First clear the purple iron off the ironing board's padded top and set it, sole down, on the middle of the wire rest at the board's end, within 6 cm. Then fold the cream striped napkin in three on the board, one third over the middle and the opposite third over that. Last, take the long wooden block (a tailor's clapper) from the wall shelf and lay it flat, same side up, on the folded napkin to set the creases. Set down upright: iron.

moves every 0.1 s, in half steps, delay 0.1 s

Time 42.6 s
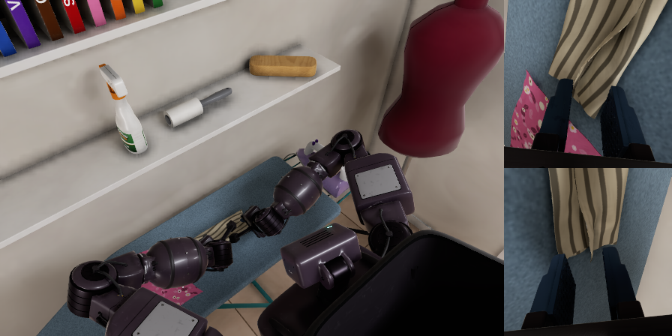C547 R488767441462575554440435547028e570709469 L452769414462576553560564452028e406694346

R482498516490500492500 L486496518489500493500
R465494531478500483500 L468492536477500486500
R449488544470500479500 L455486552470498479500
R449490544467500478500 L453490553468498475500
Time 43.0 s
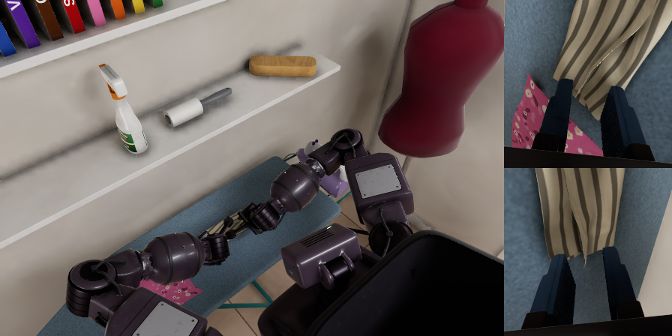C547 R483766445467582547436444553028e569706468 L448768418467583545564555446028e406691345

R448494549465500477500 L452492556468500475500
R454504550465502477500 L457502555469500477500
R464520541468500480500 L467520545472500478500e516512530
R478534528475500483500 L479534530476500480500
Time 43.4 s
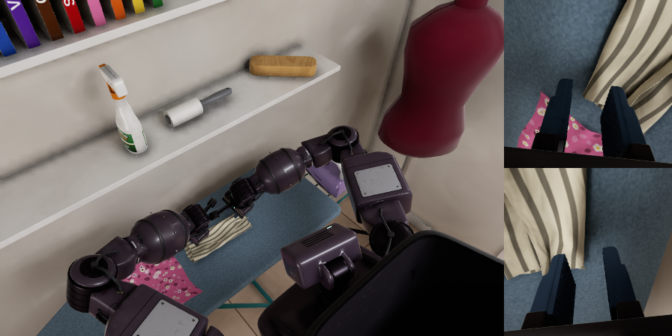C547 R474766454482595526429469563028e563705467 L440768429481595525571531437028e408690349

R491540513484500489500 L490540514484500489500
R500538500 L498538501
R510526489e500506500 L508526490
R514512482 L513512480
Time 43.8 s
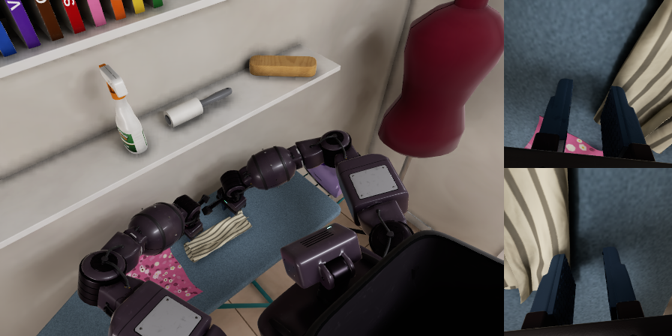C547 R472773456488598516427480566028e560708467 L437775432488598516573520435028e409695352

R517502475 L518504472
R520504471 L520504471
R520504471 L521504473
R521502473 L521502473
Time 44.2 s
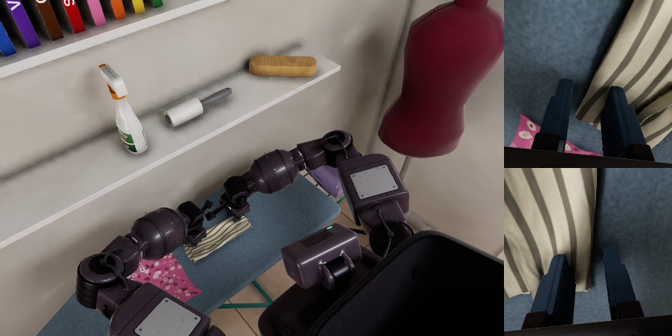C547 R475774451488598517427480566028e562708467 L441776427488598516573520435028e408694350

R519498474 L519500474
R518496477500500500497 L519498474
R517484478 L517486475
R517470475 L517470475
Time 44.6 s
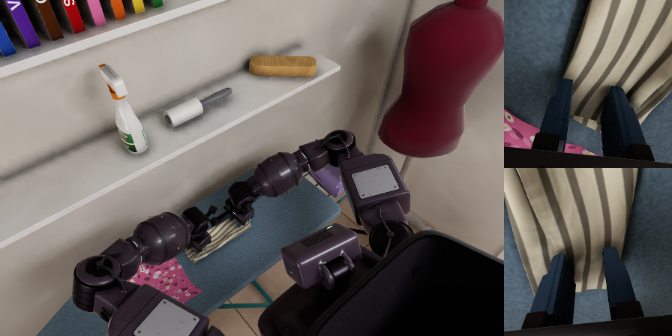C547 R479774446488598517427480566028e564707468 L445776421488598516573520435028e407693348

R521456466 L524454466e496462482
R527454460 L528454461
R521470473 L521470473
R510490489
